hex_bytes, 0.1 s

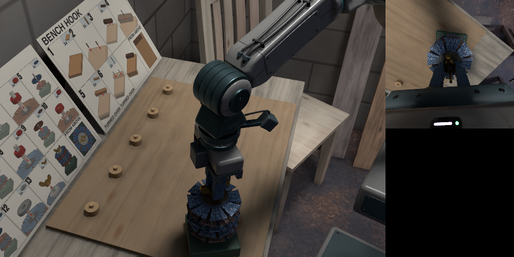R 45 595 534, -1 100 1, 34 1 -94, 21. Base. Camera 767, 0 65 76, 100 -1 0

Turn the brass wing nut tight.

800800800805806AABFFF800800800
